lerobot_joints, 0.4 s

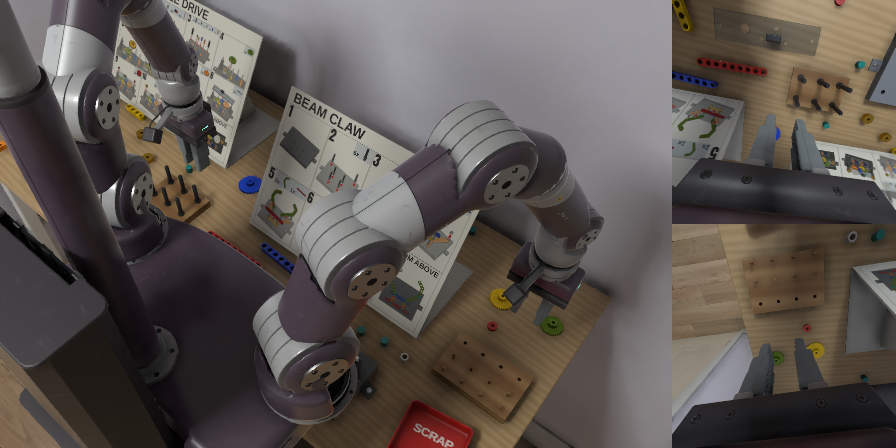R joints 25 20 32 92 0 36 -28, 410 -352 144, -1 1 -100, -5 100 1, 29. L joints 26 -1 36 121 1 23 -26, 291 300 156, 0 0 -100, -1 100 0, 23. Torso joints 646. Base. Camera -209 -456 1029, 49 40 -78, 64 -77 0
{"right_j1.pos": 25.1, "right_j2.pos": 20.4, "right_j3.pos": 31.7, "right_j4.pos": 92.3, "right_j5.pos": 0.1, "right_j6.pos": 36.3, "right_j7.pos": -28.1, "right_grip.pos": 31, "left_j1.pos": 26.0, "left_j2.pos": -0.6, "left_j3.pos": 36.5, "left_j4.pos": 121.5, "left_j5.pos": 0.6, "left_j6.pos": 22.8, "left_j7.pos": -26.2, "left_grip.pos": 25, "t1.pos": 645.9, "forward.pos": 0.0, "left.pos": 0.0, "turn_left.pos": 0.0}

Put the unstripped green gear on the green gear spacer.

{"right_j1.pos": 24.0, "right_j2.pos": 40.6, "right_j3.pos": 24.4, "right_j4.pos": 70.9, "right_j5.pos": 0.2, "right_j6.pos": 44.3, "right_j7.pos": -29.9, "right_grip.pos": 31, "left_j1.pos": 26.0, "left_j2.pos": -0.6, "left_j3.pos": 36.4, "left_j4.pos": 121.5, "left_j5.pos": 0.5, "left_j6.pos": 22.8, "left_j7.pos": -26.2, "left_grip.pos": 25, "t1.pos": 645.8, "forward.pos": 0.0, "left.pos": 0.0, "turn_left.pos": 0.0}
